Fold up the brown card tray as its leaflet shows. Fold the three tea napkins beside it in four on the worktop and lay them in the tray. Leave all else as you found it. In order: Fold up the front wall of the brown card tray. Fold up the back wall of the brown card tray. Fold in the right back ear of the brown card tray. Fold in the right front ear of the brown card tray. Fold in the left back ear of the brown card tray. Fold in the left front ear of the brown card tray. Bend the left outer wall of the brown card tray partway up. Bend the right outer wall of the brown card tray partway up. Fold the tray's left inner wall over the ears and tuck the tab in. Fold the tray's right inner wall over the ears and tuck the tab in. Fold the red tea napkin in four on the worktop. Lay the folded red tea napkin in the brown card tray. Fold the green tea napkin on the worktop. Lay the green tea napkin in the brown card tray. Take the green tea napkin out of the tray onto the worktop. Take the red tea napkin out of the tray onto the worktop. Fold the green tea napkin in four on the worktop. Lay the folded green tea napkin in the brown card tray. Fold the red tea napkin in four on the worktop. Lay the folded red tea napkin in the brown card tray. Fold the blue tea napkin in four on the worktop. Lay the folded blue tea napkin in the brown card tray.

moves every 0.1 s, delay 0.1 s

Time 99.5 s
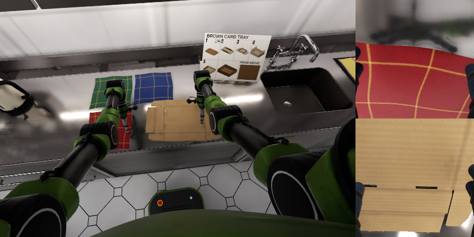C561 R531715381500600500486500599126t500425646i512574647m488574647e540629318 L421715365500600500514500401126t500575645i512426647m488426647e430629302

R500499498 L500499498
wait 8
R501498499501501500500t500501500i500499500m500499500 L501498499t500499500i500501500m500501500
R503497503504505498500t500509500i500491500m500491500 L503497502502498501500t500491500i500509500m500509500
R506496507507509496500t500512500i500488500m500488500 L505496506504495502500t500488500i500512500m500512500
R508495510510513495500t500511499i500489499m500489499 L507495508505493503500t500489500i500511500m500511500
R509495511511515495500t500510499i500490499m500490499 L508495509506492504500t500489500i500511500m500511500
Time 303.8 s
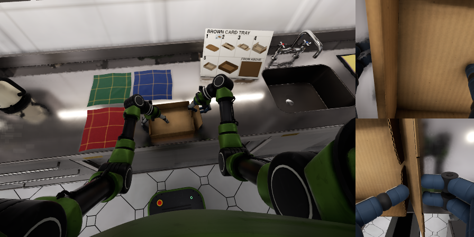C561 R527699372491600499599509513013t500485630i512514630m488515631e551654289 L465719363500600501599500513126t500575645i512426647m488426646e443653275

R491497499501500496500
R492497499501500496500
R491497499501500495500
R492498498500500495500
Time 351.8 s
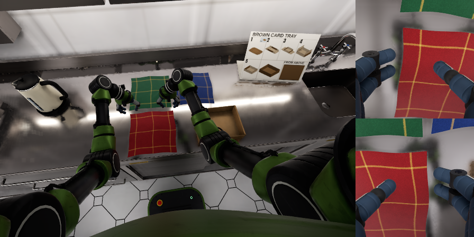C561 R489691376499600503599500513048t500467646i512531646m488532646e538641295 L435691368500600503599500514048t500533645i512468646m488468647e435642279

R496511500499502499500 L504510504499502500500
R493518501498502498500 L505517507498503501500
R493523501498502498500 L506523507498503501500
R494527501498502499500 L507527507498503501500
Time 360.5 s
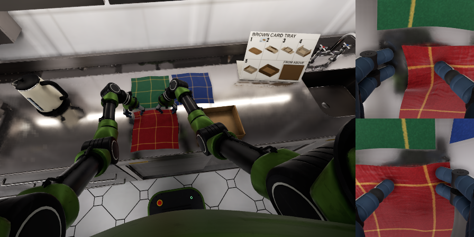C561 R486716383500600501599500510053t500465646i512535647m488535647e534640306 L437716378500600500600500509051t500534645i512464647m488467646e435639293

Ri500502500m500501500 Lt500501500i500498501m500501500
Ri500501500 Li500499501
R502501498i500500501m500500501 L501500498t500496500i500503500m500505500
R502495498i500499501m500499501 L501494498t500495500i500510500m500505500
R502487498 L501486498500499499500t500495500i500505500m500505500
R502481496500502500500i500499500m500498500 L501480497500498499500t500495500i500506500m500504500
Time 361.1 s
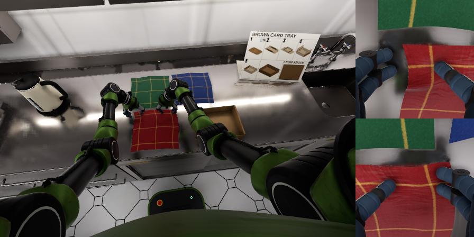C561 R486716383500600501599500510051t500467646i512535647m488535647e535640306 L437716377500600500600500510047t500533646i512466647m488470647e435640293

R502477494500505500500i500498499 L502477495500496500500t500496499i500503499
R503480491500507500500i500498499m500498499 L502480491500494500500t500487497i500511498m500509498
R504483489500509500500 L503483490500491500500t500496499i500504499m500503499
R505488487500511500500i500499500 L503487488500489500500t500490497i500508498m500507498
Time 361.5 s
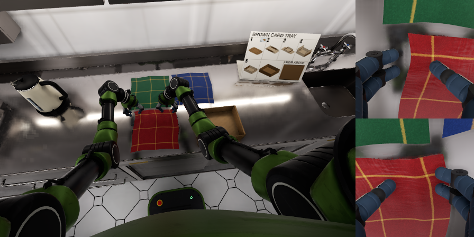C561 R487706377500600500600500505049t500467646i512533647m488533647e535639297 L437706372501600500599499512033t500525645i512474646m488476646e435639285

R506492485500514500500 L504492486500487500500t500505502i500497501m500496501
R507495482499517500500 L505495484500485500500t500506502i500497501
R508497480499520500500 L505497481500482500500
R509498477500522500500 L506498478500480500500
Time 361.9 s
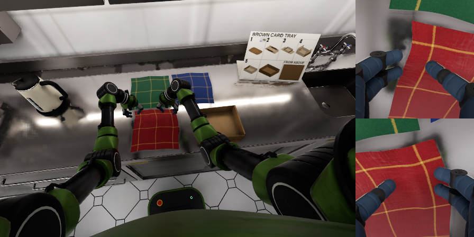C561 R488707377500600500600500493048t500467646i512532647m488532646e538646295 L438707372501600500597499526031t500524645i512476646m488476646e437646283

R509499475500524500500 L506499476500478500500
R509500474500525500500 L507500476500477500500
R510500474500525500500 L506500476500477500500
R510500474500525500500 L506500476500477500500
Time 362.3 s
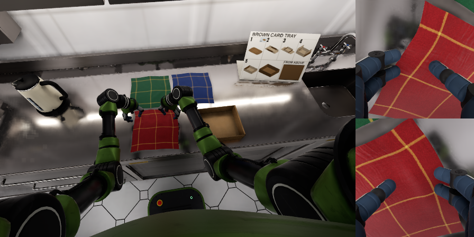C561 R491706370500600500595500468048t500467646i512532647m488532646e542651285 L440706366501600500588499547035t500527646i512475646m488474646e439651272

R510500475500524500500 L506500477500478500500
R508501477500522500500 L506501479499479500500
R508502480500520500500 L505503481499481501500
R507506482500517500500 L504506483500484500500
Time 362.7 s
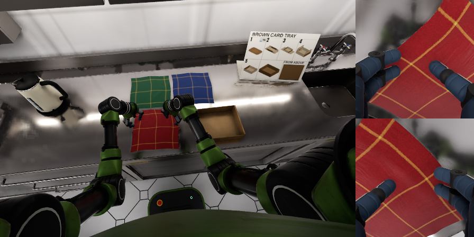C561 R494707363500600500583500445048t500467646i512532647m488532646e545655275 L441706359501600500575500566035t500527646i512475646m488474646e442654262

R506509485500515500500 L504509486500487500500
R504512487500512500500 L503511488500489500500
R504513489500510500500 L503513490500491500500
R503514492500507500500 L502514492500493501500
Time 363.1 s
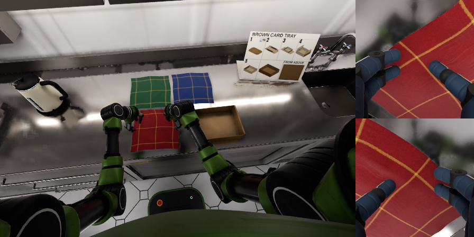C561 R495709358500600499573500431048t500467646i512532647m488532646e547656269 L442709355501600500563500578035t500527646i512475646m488474646e443656256

R503514494500505500500 L501514494
R501512496 L501512496
R501510498 L500510498500499500500
R500509499 L500509499
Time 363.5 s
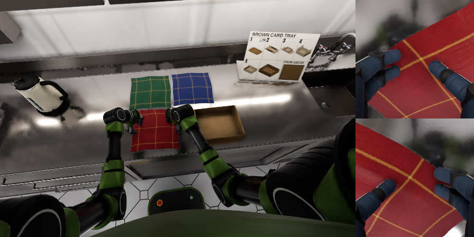C561 R496713356500600499568500427048t500467646i512532647m488532646e548656267 L443713353500600499558500581035t500527646i512475646m488474646e444656253

R501508499 L500508499
R500506499 L501506499
R500505499 L501505499
R501506499 L501505499
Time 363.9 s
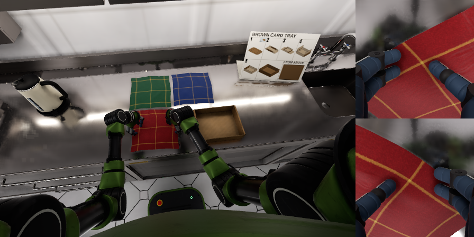C561 R496716356499600500568500426048t500468646i512532647m488532646e548656267 L443716353500600500558500582035t500527645i512474646m488474646e444656253

R501506499t500499500 L500506499
R501507499 Lt500501500
Rm500499501
Li500499501
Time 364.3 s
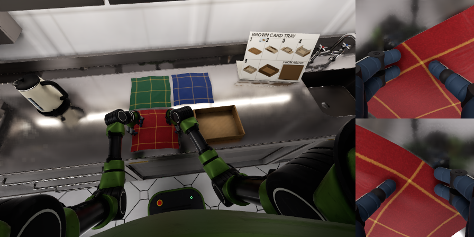C561 R496716357499600500568501426048t500468645i512532646m488532646e548656268 L443716354500600500558500582035t500526645i512474646m488474646e443656254

Lm500499501
Rt500498500 Lt500501501
hold
R501506499 L501505499t500496501i500504501m500504501
R499505499 L502505499
R498504499 L503504499t500495500i500505500m500505500
R497503499 L503504499t500495500i500505500m500505500
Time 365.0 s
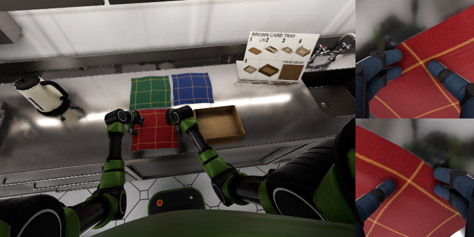C561 R496716357500600499568500426048t500467645i512532646m488532646e548656269 L443716354500600500558500582030t500524646i512477647m488477647e443656255

Rt500499501 L503503498t500495500i500505500m500505500
R497503498 L503503498t500495500i500505500m500505500
R497503498 L503503498t500495500i500504500m500505500
L504503498t500496500i500504500m500505500
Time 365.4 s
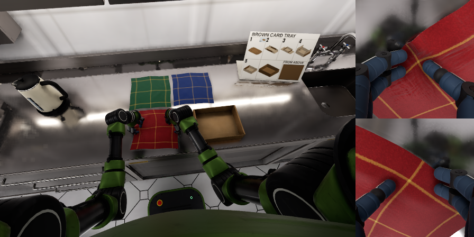C561 R495716357500600499568500426048t500467645i512532647m488532647e548656268 L444716354500600500558500582018t500518645i512483646m488482646e443656254

R498503498 Lt500496500i500504500m500504500
R498503498m500500501 L503503498t500496500i500504500m500504500
R497503498 L503503498t500496501i500504501m500504501
R497504498 L503504499t500497501i500504501m500504501
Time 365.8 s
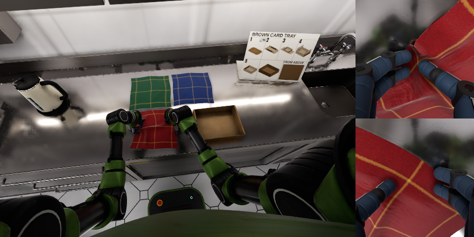C561 R494716357499600500568500426048t500467646i512532647m488532647e547656268 L445716354500600500558500582007t500512645i512488646m488488646e444656254

R497504498 L503504499t500496500i500504500m500504500
R498503498 L503504499t500495500i500505500m500505500
R498503498 L503503498i500504500m500505500
R498504498 Lt500496500i500504500m500504500
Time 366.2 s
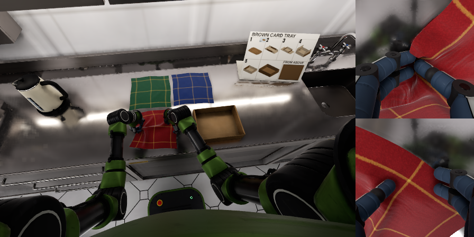C561 R493716357500600500568500426048t500466646i512532647m488532647e547656269 L445716354500600500558500582000t500507645i512493646m488493646e444656254

R497503498 L502504498t500496500i500504500m500505500
R497503498 Lt500495500i500505500m500506500
Rm500501500 L501504498t500492496i500506497m500507497
R498504498 Lt500481489i500515492m500516492
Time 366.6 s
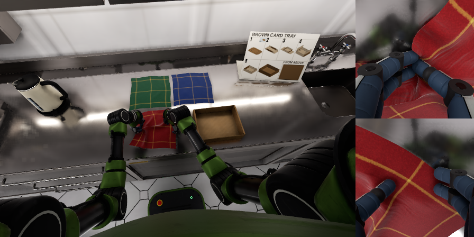C561 R492716357500600499568500426048t500466646i512532647m488532647e547656269 L446716354500600500558500582000t500505646i512496647m488494648e444656254

L501504498t500471480i500523486m500524486
Lt500471480i500523487m500525486
Lt500474482
Lt500475483m500522488
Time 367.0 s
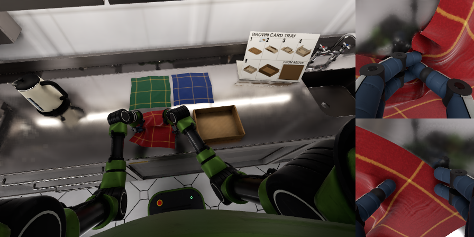C561 R492716357499600500568500426049t500467646i512532647m488532646e547656269 L446716354500600500558500582000t500501643i512500645m488498645e444656254

Li500520488
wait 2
R501501498t500498500i500502500m500502501 L500500499
R501500498t500495500i500504500m500505501 L500498499
R501498498t500495500 L500495499
R501497498t500495500m500506501 L500492499
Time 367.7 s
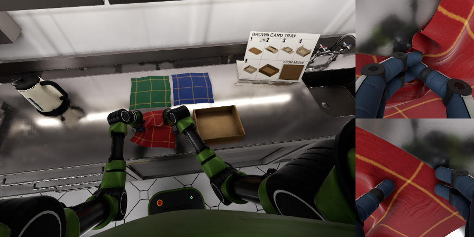C561 R492716356499600499568500426053t500464646i512534647m488533647e547656269 L446716354500600499558500582000t500501643i512500645m488499646e444656253

R501496498t500499500m500505500 L500490498
Rm500502500 L501489498
Rt500501500m500499499 L501489498
R500499499t500501500m500498499 L501490499
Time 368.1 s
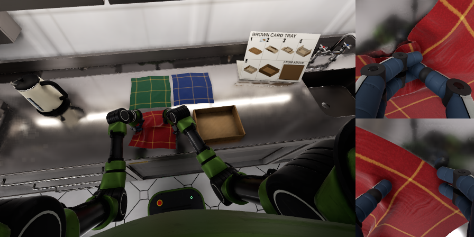C561 R492715356500600499568500426058t500462646i512536647m488538647e547656268 L446713353500600500558500582000t500500643i512500645m488500645e444656253

hold
Rm500499500 L500496500
hold
hold
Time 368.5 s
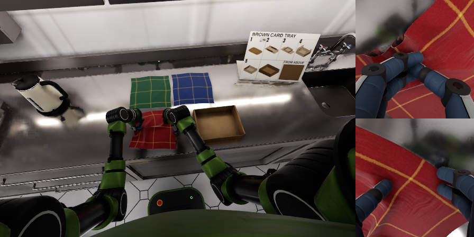C561 R492715356500600499568500426057t500462646i512536647m488536646e547656268 L446711353500600499558500582000t500498642i512502644m488501645e444656253

hold
L499498499t500481487i500515491m500515490
L498496499t500502498i500496499m500496499
L497494499t500523503i500472503m500472502
L497493498t500536503i500466502m500467502
L496494498
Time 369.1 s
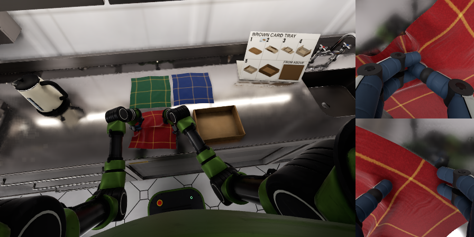C561 R492715356500600499568500426056t500462646i512536647m488536647e547656268 L446710353500600499558500582000t500502641i512496644m488495645e444656253

L496495498t500522501i500481500m500481500
L496497498
L497498499t500505500
L498499499
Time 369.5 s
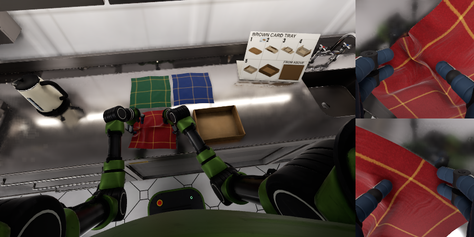C561 R492715356500600499568500426056t500462646i512536647m488536647e547656268 L444709353500600500558500582056t500537646i512465647m488464647e444656253

hold
Li500499500
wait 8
R500499499 L502502499
R499499499 L504506499
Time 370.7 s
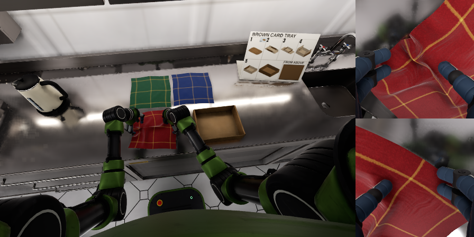C561 R492715356500600499568500426056t500462646i512536647m488536647e547656268 L444709353500600499558500582059t500539646i512462647m488462647e444656253

R498499499501500499500 L505509500
L505512500
R498500499 L504512500
R499500499500500500500 L503512500
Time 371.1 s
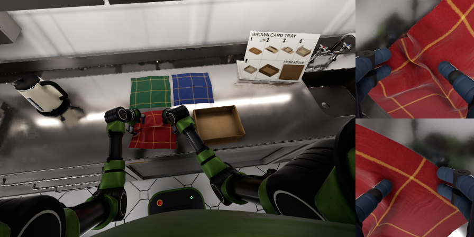C561 R491715356500600500568500426056t500462646i512536647m488536647e547656268 L445712353500600499558500582060t500539646i512462647m488462647e444656253

R500501499 L502510499
L501508499
R501501499
hold
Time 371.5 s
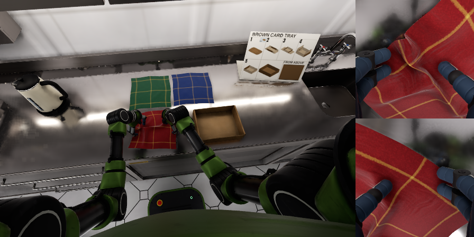C561 R491715356500600500568500426056t500462646i512536647m488536647e547656268 L446715353500600499558500582060t500539646i512462647m488462647e444656253

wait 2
L500500499
R500500499 L500501499
R500501499 L500502499
R500502499 L500502499
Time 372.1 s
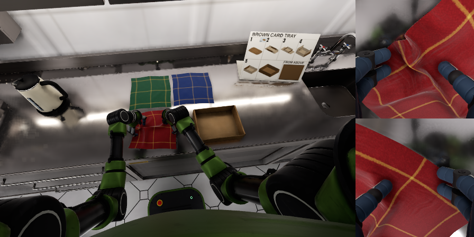C561 R491715356500600500568500426056t500462646i512536647m488536647e547656268 L446715353500600499558500582060t500539646i512462647m488462647e444656253

R500503499 L500502499
R500503499 L501503499
R501504499
hold
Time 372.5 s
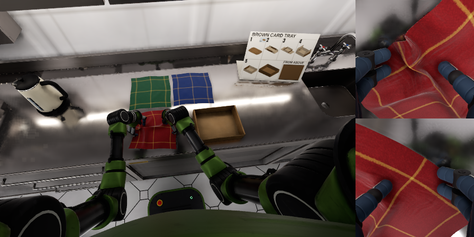C561 R491716356500600500568500426057t500462646i512536646m488536646e547656269 L445716353500600499558501582060t500539646i512462646m488462646e444656253

hold
hold
R501503499t500505500i500495500m500495500 L500502499t500495500i500505500m500505500
R501502499 L500502499500500500500
Rt500505500 Lt500495500m500505500
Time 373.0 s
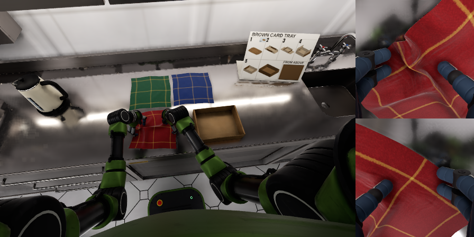C561 R491716356500600500568500426053t500464646i512534646m488534646e546656269 L445716354500600499558501582056t500537646i512464646m488464646e444656254

Rt500505500i500495500m500495500 Lt500495500i500505500m500505500
R500502498t500505500 L501501499t500495500i500505500m500505500
Rt500505500i500496500m500495500 Lt500495500m500505500
R499502498t500505500i500496501 L502502499t500495500i500505500m500504500
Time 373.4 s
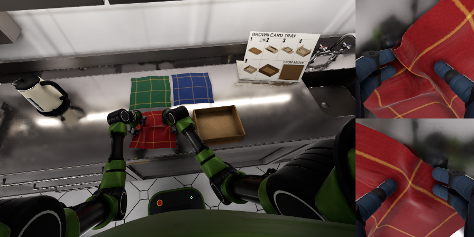C561 R491716356500600500568500426044t500469646i512529646m488530646e546656269 L445716354500600500558501582047t500533646i512469646m488469646e444656254

R499502498t500505500i500496501m500496501 Lt500495500m500505500
R499502498t500505500i500495500m500496500 L503502498t500495500i500504500
R498502498t500505500i500495500m500495500 L503502498t500495500i500504500m500504500
R498502499t500505500i500495500m500495500 L503502498t500495500i500504500m500504500
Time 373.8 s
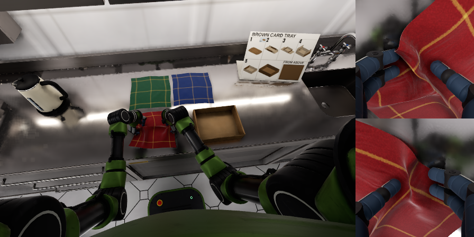C561 R490716356500600500568500426034t500474646i512524647m488525646e546656269 L446716354500600500558500582037t500528646i512473646m488474646e444656254

R498502499t500505500i500495500m500495500 L503502498t500495500i500504501m500504501
R498502498t500505500i500495500m500496500 L503502498t500495500i500504501m500504501
Rt500505500i500496500m500496500 Lt500495500i500505500m500505500
R498502498t500505500i500496500m500496500 L503502498t500495500i500505500m500505500
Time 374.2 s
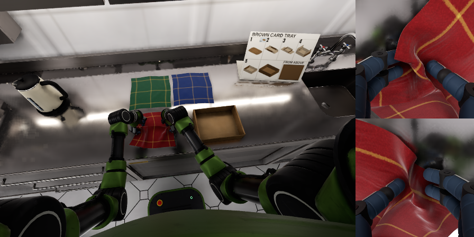C561 R490716356500600500568500426022t500480646i512518646m488520646e546656269 L447716354500600500558501582027t500523646i512478647m488479647e444656253

Rt500505500i500496500m500496500 L503502499t500495500i500505500m500505500
R498502499t500505500i500496500m500496500 L503502498t500495500i500505500m500505500
Rt500505500i500496500m500496500 L503502498t500495500i500505500m500505500
R498502498t500505500i500496500m500496500 L503502498t500495500i500505500m500505500
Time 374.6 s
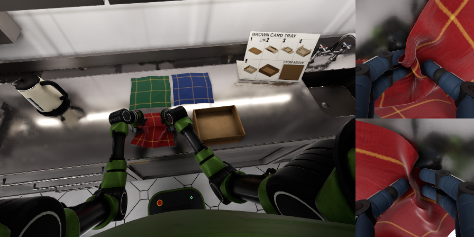C561 R489716356500600500568500426013t500485646i512514646m488515646e546656269 L447716354500600500558500582016t500518646i512484646m488485646e444656253

Rt500505500i500496500m500496500 Lt500495500i500505500m500505500
R498503498t500505500i500496500m500496500 L503502498t500495500i500505500m500505500
R498502498t500505500i500496500m500496500 Lt500494500i500505500m500505500
Rt500505500i500496500m500496500 Lt500494500i500505500m500505500
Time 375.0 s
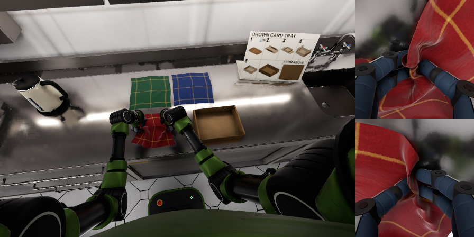C561 R488716356500600500568500426003t500490646i512509646m488510646e546656269 L448716354500600500558500582006t500513646i512490647m488490646e444656253

Rt500505500i500496500m500496500 Lt500494500i500505500m500505500
Rt500505500i500495500m500495500 L501503498t500494499i500505500m500505500
Rt500501500m500495500 Lt500493499i500506500m500506500
Rt500501499i500496499m500494499 Lt500497499i500507499m500506499
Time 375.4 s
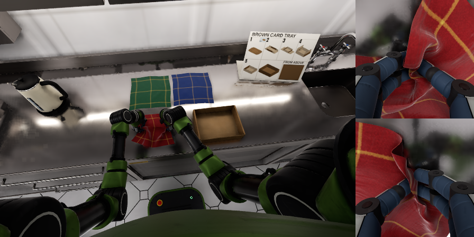C561 R488716356500600500568500426000t500493647i512507647m488508647e545656270 L448716354500600500558500582000t500509646i512494647m488494647e444656253

Ri500498499m500493499 Lt500491496i500506497m500506497
Rt500508497i500494498m500495498 Lt500479489i500515492m500515492
Rt500520490i500486493m500487493 Lt500470481i500522487m500522487
Rt500529482i500478488m500480488 Lt500468479i500524486m500524486
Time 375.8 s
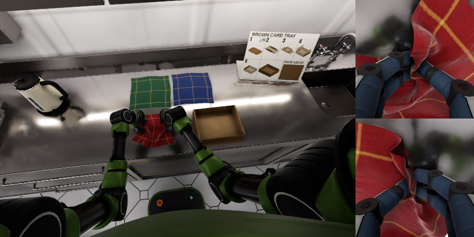C561 R488716356500600500568500426000t500492646i512506647m488505647e545656270 L448716354500600500558500582000t500508646i512496647m488496647e444656254

Rt500531479i500475486m500477486 Lt500469480
Rt500530481i500476487m500477487
hold
hold
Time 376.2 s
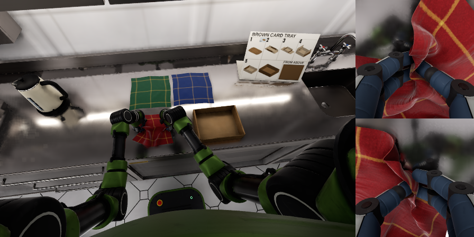C561 R488716356500600500568500426000t500494645i512505646m488505646e545656270 L448716354500600500558500582000t500507646i512496647m488497646e444656254

hold
R501500499 L500500498
R501497499 L500497498
R502492499 L499493498
R503488499 L498488498
R503484499 L498484498
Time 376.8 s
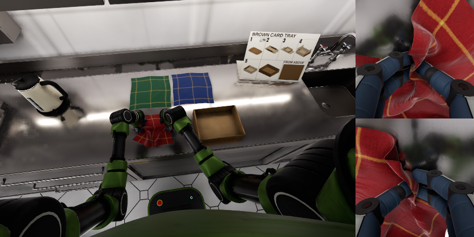C561 R488715356500600500568500426000t500494645i512505646m488505646e546656269 L448715353500600499558501582000t500507646i512496647m488497646e444656253

R503482499 L498481498
R502483499 L498483498
R502486499 L498485499
R502491499
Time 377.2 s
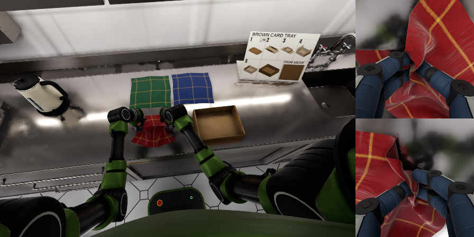C561 R489710356500600500568500426000t500494645i512505646m488505646e546656269 L448710353500600499558500582000t500507646i512496647m488497646e444656253

hold
hold
hold
hold
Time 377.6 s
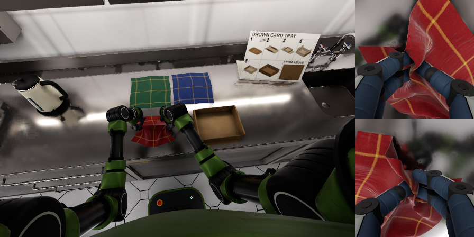C561 R489708355500600500568500426000t500494645i512505646m488505646e546656269 L448708353500600499558501582000t500507646i512496647m488497646e444656253

Lt500473484i500520489m500519489
Lt500479489i500516493m500515493
Lt500484493i500512495m500511495
Lt500486494i500510496m500509496
Lt500488495i500508497m500507497
L497499499t500490496i500507497m500506497
L495499499t500491496i500506497m500505497
L492499499t500491497m500505498
L491500499t500492497i500505498m500504498
L491500499
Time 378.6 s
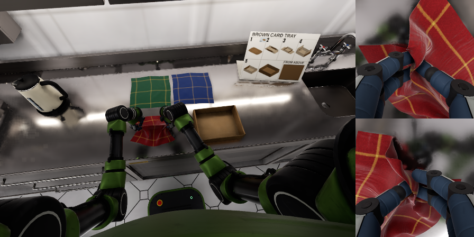C561 R489708355500600500568500426000t500494645i512505646m488505646e546656269 L447708353500600499558501582000t500508646i512495647m488496647e444656253

L491500499
R502500500500500499500 L492499499t500493497
L492499499500500501500
Li500504498
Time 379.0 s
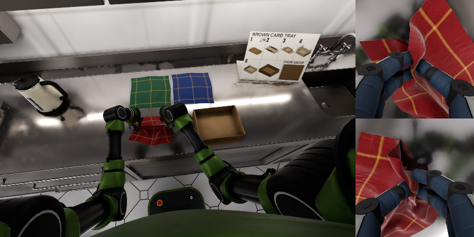C561 R489708355500600500568500426000t500494645i512505646m488505646e546656269 L444708353500600499558501582000t500508646i512495647m488496647e444656253

Lm500503499
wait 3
L497499499
L495499499
L494499499
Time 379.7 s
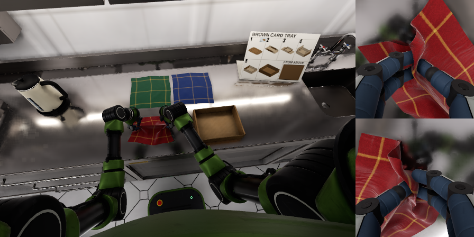C561 R489708356500600500568500426000t500494645i512505646m488505646e546656269 L443708353500600499558501582000t500509647i512495647m488497647e444656253

L494500499
L494500499t500492497
hold
hold
